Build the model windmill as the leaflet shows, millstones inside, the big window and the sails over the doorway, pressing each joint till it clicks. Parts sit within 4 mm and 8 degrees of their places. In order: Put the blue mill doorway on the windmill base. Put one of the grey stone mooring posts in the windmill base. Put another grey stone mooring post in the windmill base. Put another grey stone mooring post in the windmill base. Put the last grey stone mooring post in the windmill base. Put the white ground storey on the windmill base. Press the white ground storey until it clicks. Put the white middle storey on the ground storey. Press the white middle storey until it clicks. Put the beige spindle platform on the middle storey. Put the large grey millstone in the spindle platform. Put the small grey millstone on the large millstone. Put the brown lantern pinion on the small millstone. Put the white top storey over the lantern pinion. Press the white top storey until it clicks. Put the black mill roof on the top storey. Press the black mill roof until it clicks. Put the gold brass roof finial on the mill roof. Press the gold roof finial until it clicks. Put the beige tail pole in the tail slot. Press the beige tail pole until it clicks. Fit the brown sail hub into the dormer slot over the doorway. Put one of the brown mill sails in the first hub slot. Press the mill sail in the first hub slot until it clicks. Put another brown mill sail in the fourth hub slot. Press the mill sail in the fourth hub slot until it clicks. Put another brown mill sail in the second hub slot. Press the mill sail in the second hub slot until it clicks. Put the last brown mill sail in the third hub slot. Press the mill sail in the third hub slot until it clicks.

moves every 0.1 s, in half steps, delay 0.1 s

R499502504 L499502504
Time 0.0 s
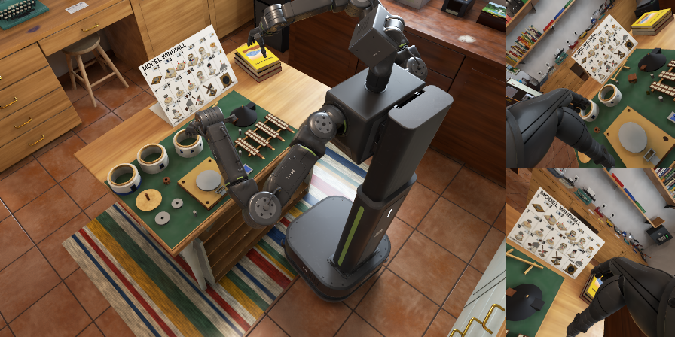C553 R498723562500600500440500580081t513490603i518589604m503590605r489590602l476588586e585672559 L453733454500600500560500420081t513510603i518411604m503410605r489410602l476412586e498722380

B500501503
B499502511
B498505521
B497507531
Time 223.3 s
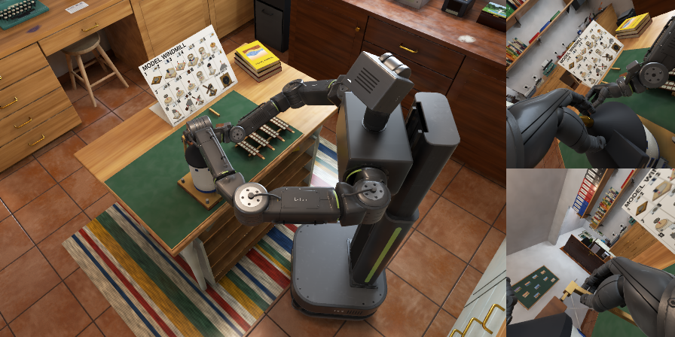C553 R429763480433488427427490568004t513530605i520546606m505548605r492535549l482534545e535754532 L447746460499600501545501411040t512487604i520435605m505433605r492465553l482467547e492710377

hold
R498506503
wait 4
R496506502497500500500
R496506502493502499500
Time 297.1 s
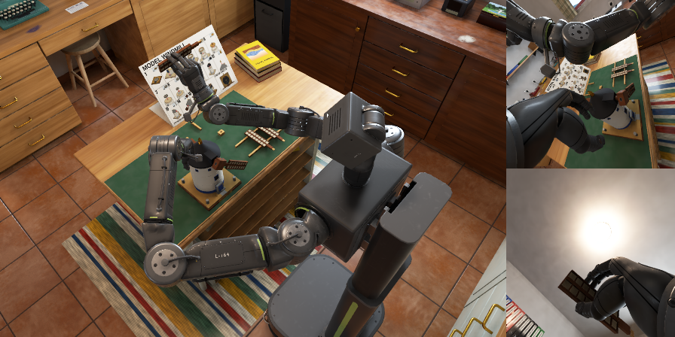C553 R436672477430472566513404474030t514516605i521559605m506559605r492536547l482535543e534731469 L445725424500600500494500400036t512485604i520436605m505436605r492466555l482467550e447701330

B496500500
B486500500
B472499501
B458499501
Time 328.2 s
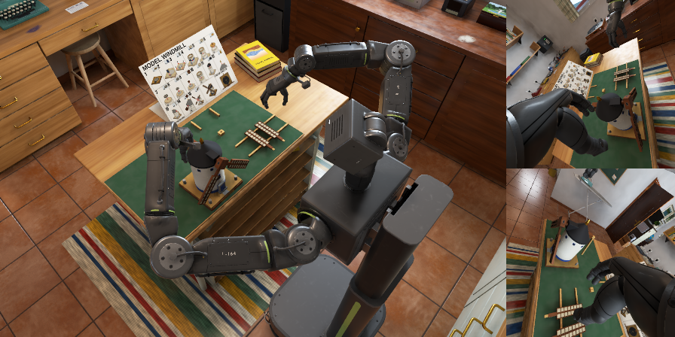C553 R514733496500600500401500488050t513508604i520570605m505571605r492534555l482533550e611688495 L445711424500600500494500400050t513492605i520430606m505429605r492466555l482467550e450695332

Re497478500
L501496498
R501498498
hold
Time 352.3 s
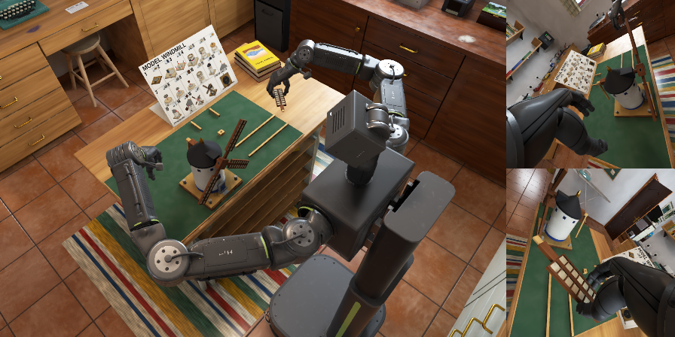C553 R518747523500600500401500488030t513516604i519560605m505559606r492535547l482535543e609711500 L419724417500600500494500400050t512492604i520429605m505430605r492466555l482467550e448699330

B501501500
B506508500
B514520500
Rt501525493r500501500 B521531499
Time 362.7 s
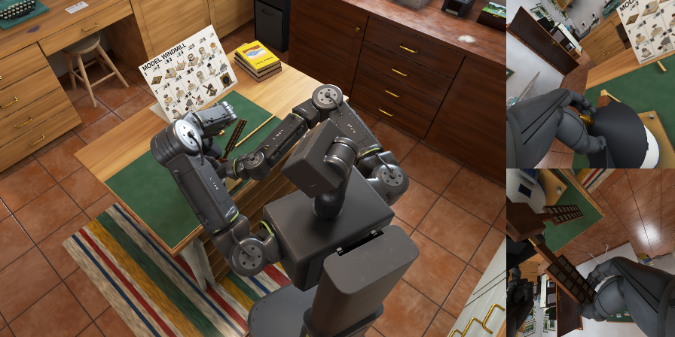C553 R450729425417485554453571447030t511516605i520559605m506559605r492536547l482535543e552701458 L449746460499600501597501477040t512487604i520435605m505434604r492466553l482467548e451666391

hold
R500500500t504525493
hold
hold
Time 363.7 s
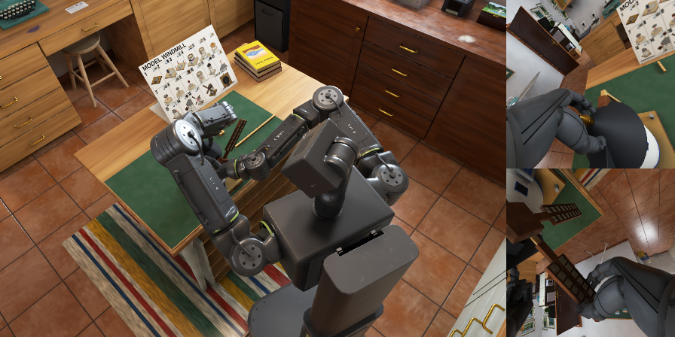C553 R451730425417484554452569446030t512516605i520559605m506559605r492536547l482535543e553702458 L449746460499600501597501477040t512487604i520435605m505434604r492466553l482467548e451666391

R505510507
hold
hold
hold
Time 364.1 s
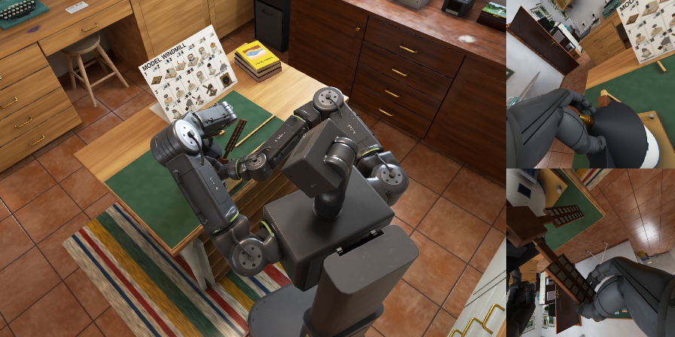C553 R451731426417483553451569447030t512516605i520559605m506559605r492536547l482535543e553704459 L449746460499600501597501477040t512487604i520435605m505434604r492466553l482467548e451666391

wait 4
R502504504500502500500t505537485i498482494m499482493
R502508507501504498500t507547475i497476491m498477489
R503510505502504497500t507547474i497476490m498476488
R500508503504502495500t505539484i499480494m500480492
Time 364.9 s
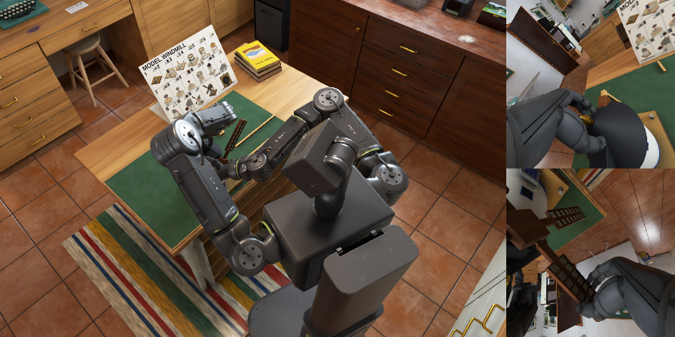C553 R452732426418483554451570448029t511517604i518559605m503559605r492536547l482535543e554704459 L449746460499600501597501477040t512487604i520435605m505434604r492466553l482467548e451666391

R498504499t503514497i502493498m503491497
Rt502499500i501500500m502500500
Rt501499500i500501500m501501500
Rt500499500i501502500m501502500
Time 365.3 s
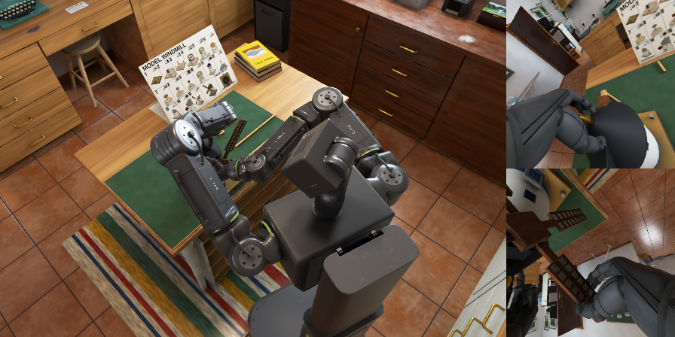C553 R452733426418484555452572449033t512514605i519560605m505560606r492536547l482535543e553704459 L449746460499600501597501477040t512487604i520435605m505434604r492466553l482467548e451666391

Rt500499500i501503500m501503500
Rt500496500i500506500m500507500r500499501l500500501
Rt500493499i500509500m500510499l501498502
Rt500495500m499507500r500498505l500498504
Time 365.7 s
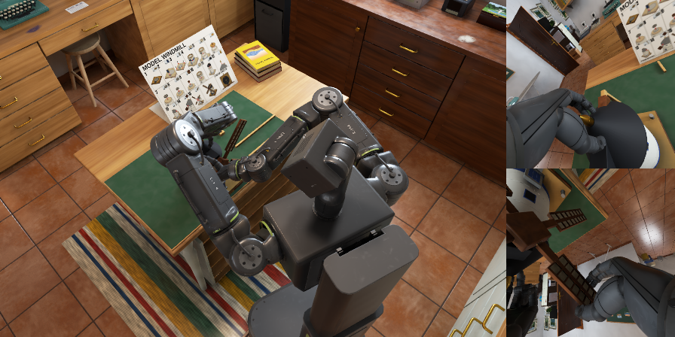C553 R452733426418484555452572449041t512511605i519565605m506565606r492535547l482535543e553704459 L449746460499600501597501477040t512487604i520435605m505434604r492466553l482467548e451666391

Rr500499504l500499503
hold
Rr500500502l501500501
R500500497l500500501
R500492484499500502500r500500502l500500501
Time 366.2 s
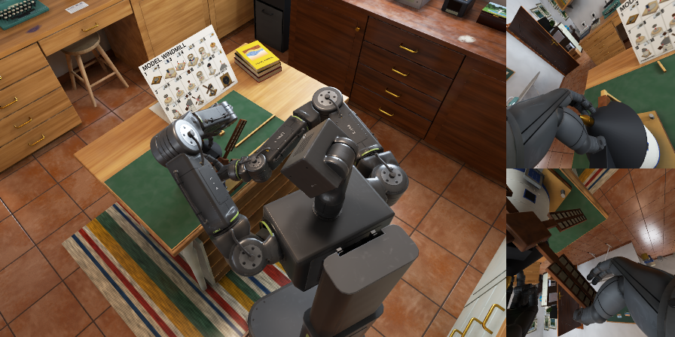C553 R452733426418484555452572449051t512507605i520570605m505571606r492534552l482533547e553704459 L449746460499600501597501477040t512487604i520435605m505434604r492466553l482467548e451666391

R499478469498500503500l500500501
R494456462r500500502l500500501
R490436464498500503500l500500501
R487426477l500500501
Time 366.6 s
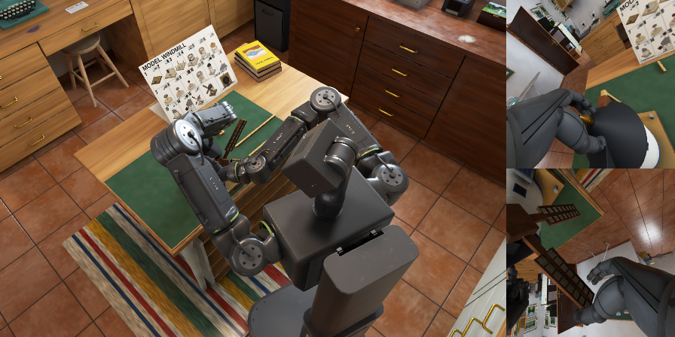C553 R451728422418483555451570448051t512507605i520570605m505571606r492534554l482533548e551702457 L449746460499600501597501477040t512487604i520435605m505434604r492466553l482467548e451666391

R487428490r500500501l501500501
R487444507l501500501 L501516498
R485466519
R494490523 L500518497
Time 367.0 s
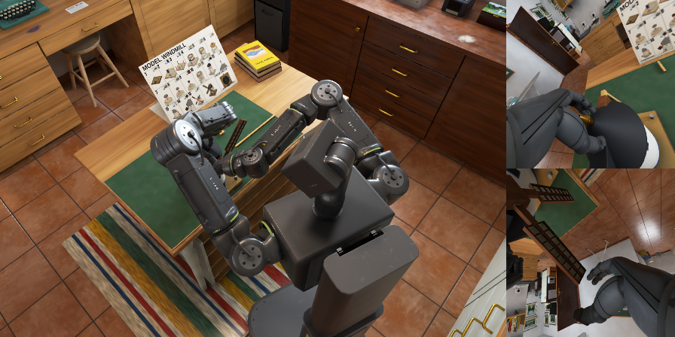C553 R449717420418483555451570448051t512507605i520570605m505571606r492534555l482533550e549694455 L449746460499600501597501477040t512487604i520435605m505434604r492466553l482467548e451666391

R504506521
R511514519
R512518514 L499518494
R510516513
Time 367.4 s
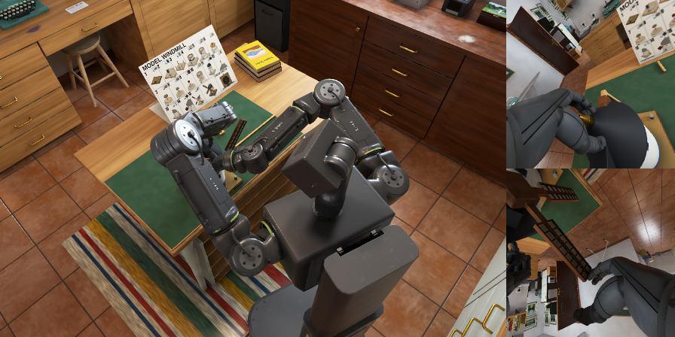C553 R449717424418483555451570448050t512507605i519570605m505571606r492534556l482533550e551694456 L449746460499600501597501477040t513487604i520435605m505434604r492466553l482467548e451666391

R508518512 L498520496
R507514511i504501501
R505512509
Ri506500501
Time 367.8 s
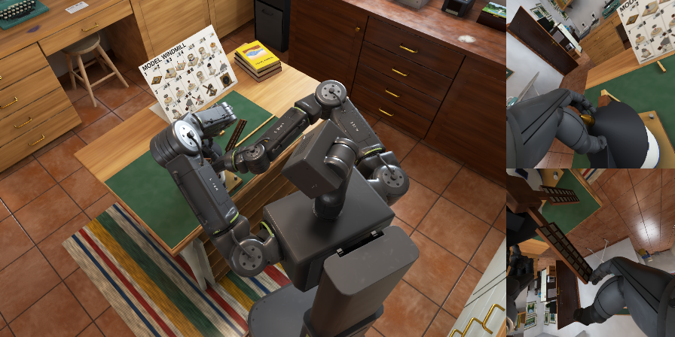C553 R450718424418482554450569447051t512507605i516571605m505571606r492534556l482533550e553696457 L449746459499600501597501477040t514487604i521435605m505434604r492466553l482467548e451667391

hold
Ri507500500
Ri508500500
hold
R504512511i508500500
R506512512i509500499
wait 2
Ri510500500
hold
Ri510499500
R503512512502502494500i511499500
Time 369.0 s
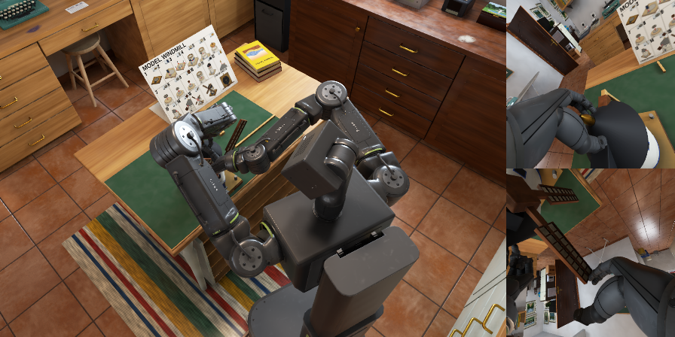C553 R450718424418482554450568447051t512507605i517571605m505571606r492534556l482533550e553697458 L448746459499600501597501477040t514487604i521435605m505434605r492466553l482467548e451667391

R499506507i510499500 L500518500
R495498503
R493494499i510500500 L502516501
R492490497
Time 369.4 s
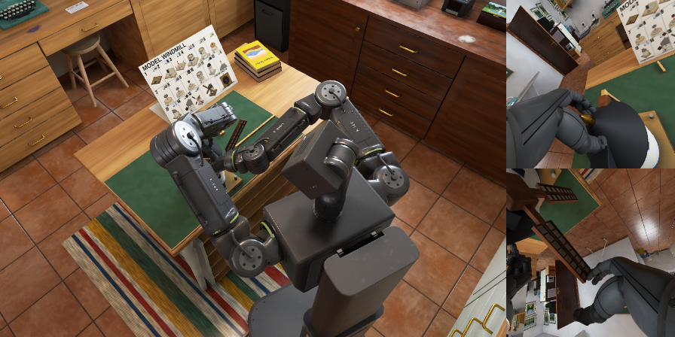C553 R449717423418483554450568447050t512507605i521570605m505571606r492534556l482533550e553696457 L449746459499600501597501477040t514487604i521435605m505434605r492466553l482467548e451667391

R494494498
Ri505501499 L503516500
Ri503501499 Le504500508
Ri501501500
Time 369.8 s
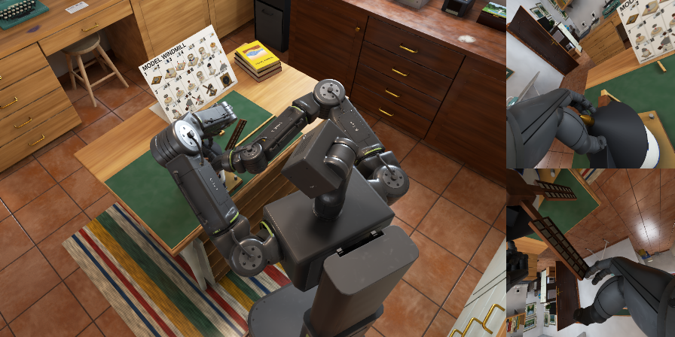C553 R448716422418483555451569447050t512507605i527569605m505571606r492534556l482533550e551694456 L449746459499600501597501477040t513487604i521435605m504434605r492466553l482467548e451667391

Ri500501500
Ri499501500
Ri499501500
Ri498501501
hold
Ri498500500
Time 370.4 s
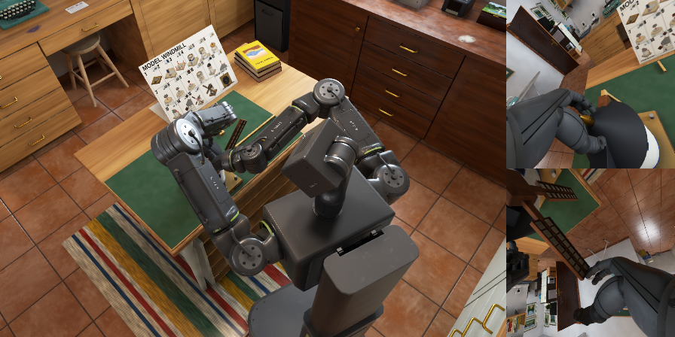C553 R448716423418483555451570448051t512507605i524571605m505571606r492534556l482533550e551693456 L449746459499600501597501477040t513487604i521435605m504433605r492466553l482467548e451666391

Ri498500500
Ri497500500
R505494491i497500500 L503502500t500495500i500502500m501502500
R511486473497500500500 L503480500t501500500i500501500m500501500
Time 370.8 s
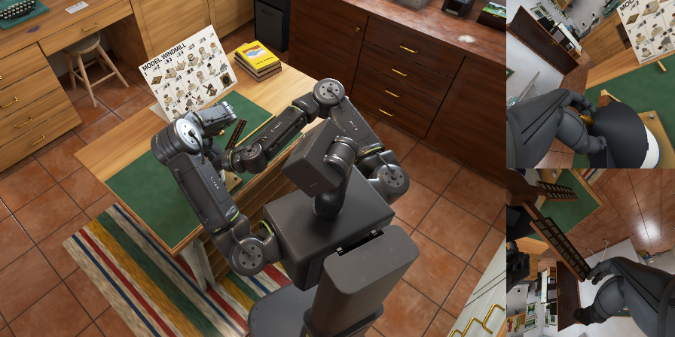C553 R448716423418483555451570448051t512507605i521571606m505571606r492534556l482533550e551693456 L449746459499600501597501477040t513487604i521435605m504433605r492466553l482467548e451666391

R516480464488502498500 L501454498t500501500i500499500m500499500
R519478464476504498500 L501428498t500502500i500498500m500497500
R524482473463506498500 L501422496500508500500t500505500i500494500m500495500r500500501l500500501
R531488487457508499500 L501436496500520500500m501497500
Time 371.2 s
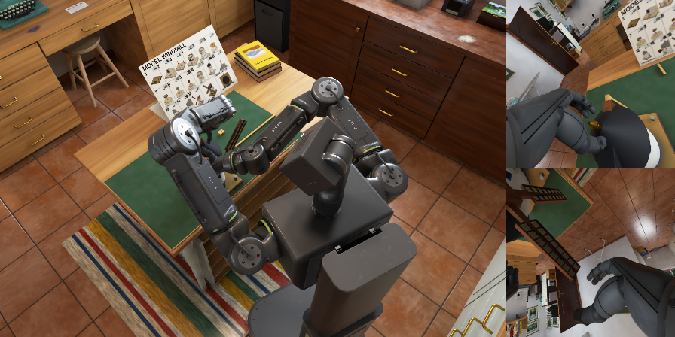C553 R450714418419489557451565442051t512507605i519571605m505571606r492534556l482533550e550692455 L448739460500600500597500477043t513488604i521434605m504432605r492466553l482467548e451663388

R536496503454510497500 L494452498500532500500r500501502l500500502e483482463
R540502514454512494500 L488460498500540500500i499499500
R545506523455514492500 L480462497500544500500
R550508530455516492500 L474460494500546500500e447512450
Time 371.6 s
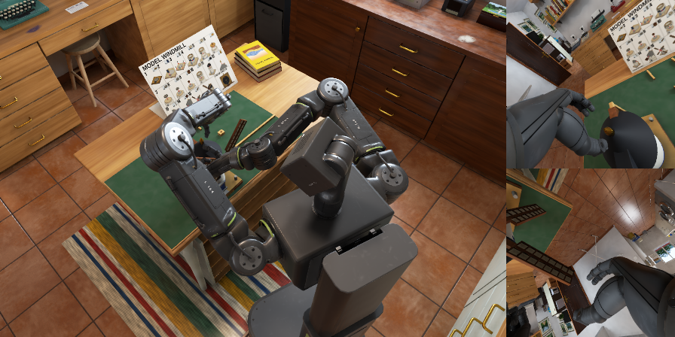C553 R457713419422507563448549430051t512507605i519571605m505571606r492534556l482533550e554694458 L447730460500600500591500459049t513491604i520429605m505430605r492466555l482467550e448660382

R555512536458518492500 L468460492500546500500e434526448
R558514543459518490500 L461460492500546500500e430538447
R560516550459520488500e572514522 L453460488500546500500e434538445
R562520554459522488500e576514520 L448462484502546501500e441540443
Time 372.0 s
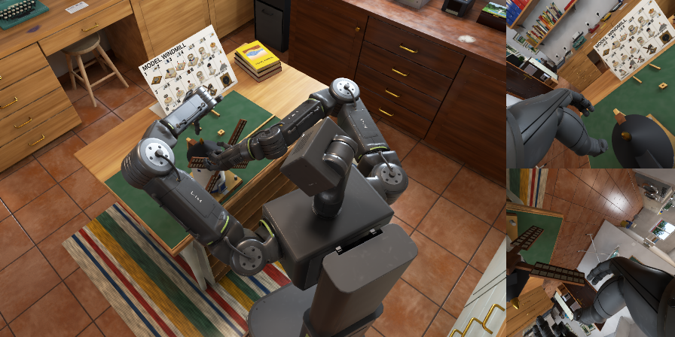C553 R466716425430528566443533425051t512507605i519571605m505571606r492534556l482533550e563698462 L441723459500600499576500435050t513492604i520429605m505430605r492467555l482467550e438663373

R563522558460524489500 L444460481503546500500e442546444
R567524561460524489500 L442462477501544498500e448546443
R568524562462526487500 L440464470500544500500
R567524564462526487500 L437464463500546500500
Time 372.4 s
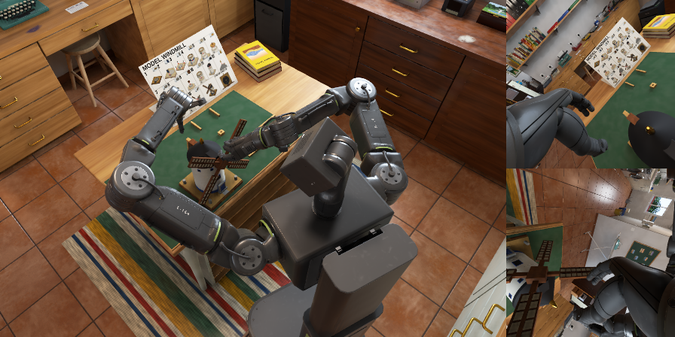C553 R477721436441548565434519427051t512507605i519571605m505571606r492534556l482533550e577701465 L431717456500600500556500417050t513492604i520429605m505430605r492467555l482467550e428670363

R567526564463528488500 L441462455500546500500
R567528564463530488500 L446460446500544500500
R566528565463530488500 L457462445500540500500
R566528565465530490500 L472468449500532500500
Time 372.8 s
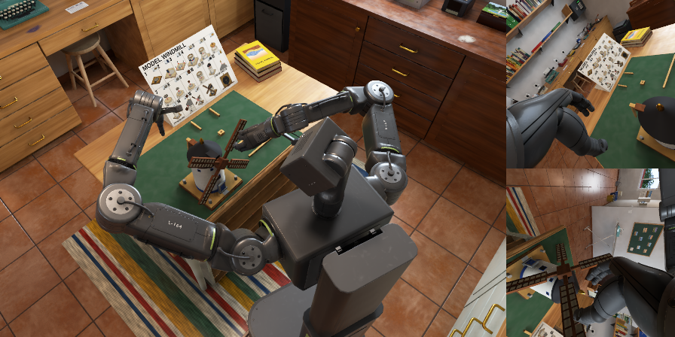C553 R489726447456566561424508436051t512507605i519571605m505571606r492534556l482533550e591705465 L421710448500600500532500405050t513492604i520429605m505430605r492467555l482467550e422676352

R566528565465530490500 L484476462500522500500
R567530564466532488500 L495486478
R565528562468532489500
R564528561466534491500
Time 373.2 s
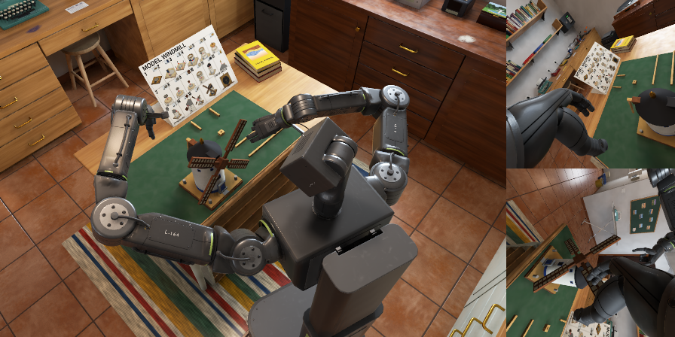C553 R501732457470580552413501450051t512507605i519571605m505571606r492534556l482533550e603708463 L417707442500600500520500402050t513492604i520429605m505430605r492467555l482467550e420680346

R561528559468534492500
R560526556468534492500e548506485
R559526555468534492500e542502485
R558526552468536492500
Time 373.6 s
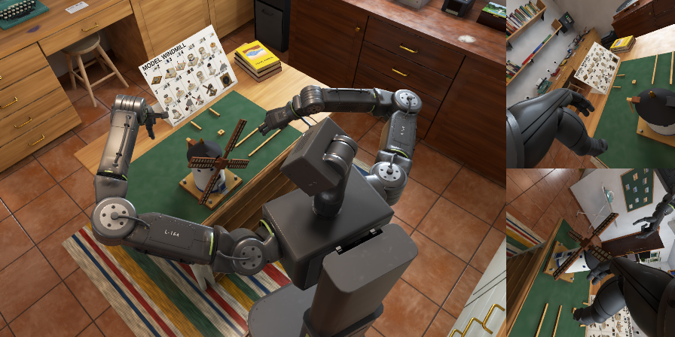C553 R512737467483590539405496469051t512507605i519571605m505571606r492534556l482533550e612710460 L417706442500600500520500402050t513492604i520429605m505430605r492467555l482467550e420680346

R555524549469536493500
R555524546471536495500
R552522544471536495500
R552522541470538496500
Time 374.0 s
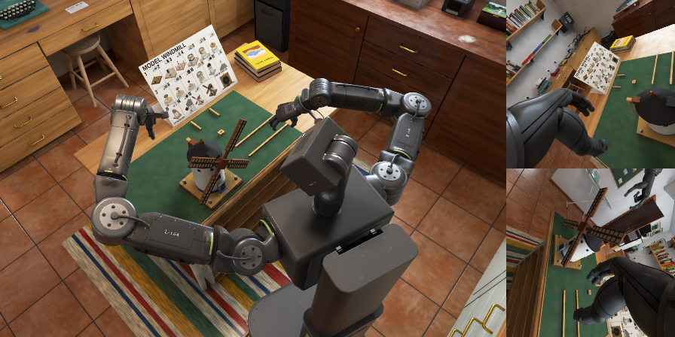C553 R522742475493597524401496490051t512507605i519571605m505571606r492534556l482533550e619711457 L417707442500600500520500402050t513492604i520429605m505430605r492467555l482467550e420679346

R548520539471538498500
R548520536473536496500
R540516530477532497500
R533512523481526498500
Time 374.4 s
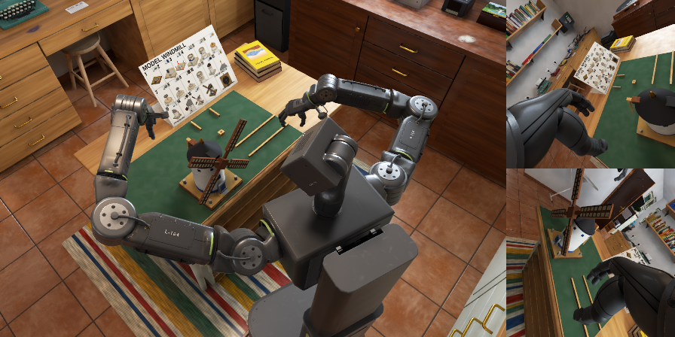C553 R530745482499600507401498513051t512507605i519571605m505571606r492534556l482533550e624712455 L417707442500600500520500402050t513492604i520429605m505430605r492467555l482467550e420679346

R522508515487518500500
hold
hold
hold
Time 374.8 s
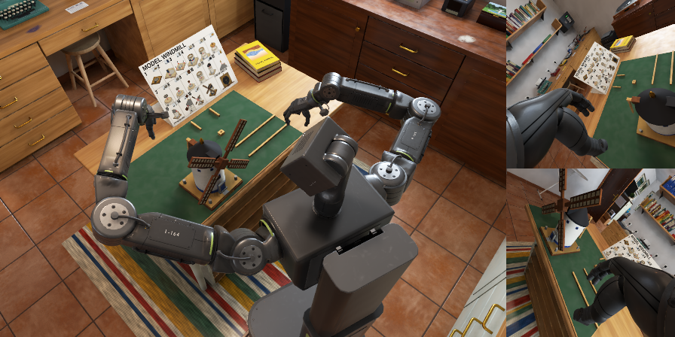C553 R534747484499600500403499523051t512507605i519571605m505571606r492534556l482533550e626713453 L417707442500600500520500402050t513492604i520429605m505430605r492467555l482467550e420679346

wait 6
R501498496
R502498494
hold
hold
hold
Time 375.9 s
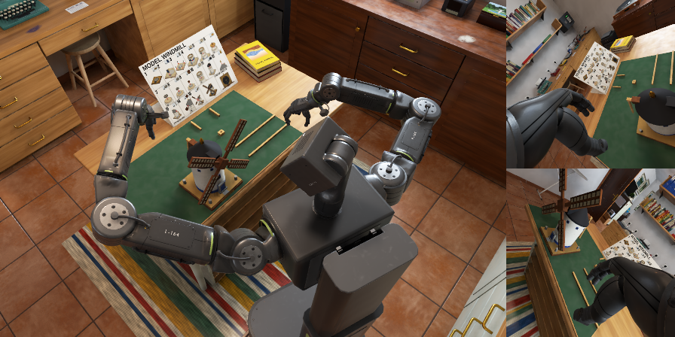C553 R534747484499600500403499523051t512507605i519571605m505571606r492534556l482533550e626713453 L417707442500600500520500402050t513492604i520429605m505430605r492467555l482467550e420679346

hold
hold
hold
hold
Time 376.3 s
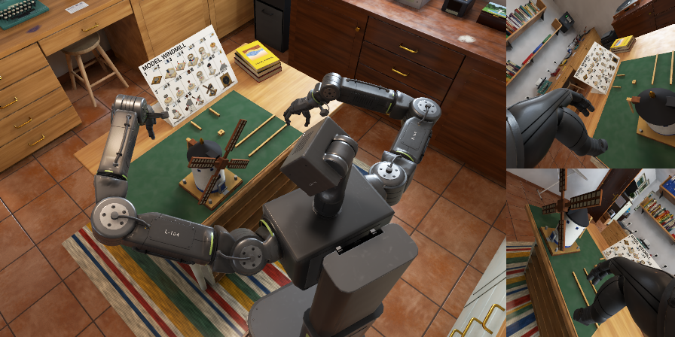C553 R534747484499600500403499523051t512507605i519571605m505571606r492534556l482533550e626713453 L417707442500600500520500402050t513492604i520429605m505430605r492467555l482467550e420679346

hold
hold
hold
hold
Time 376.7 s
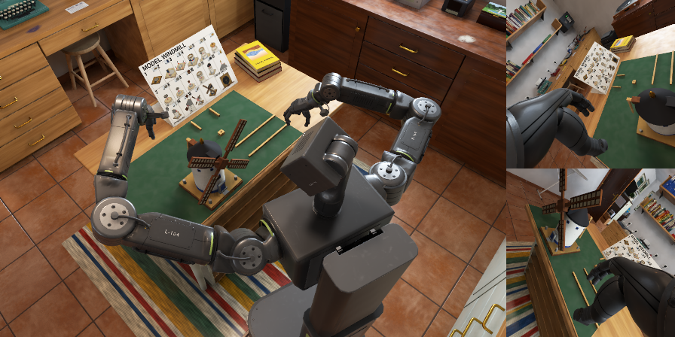C553 R534747484499600500403499523051t512507605i519571605m505571606r492534556l482533550e626713453 L417707442500600500520500402050t513492604i520429605m505430605r492467555l482467550e420679346

done
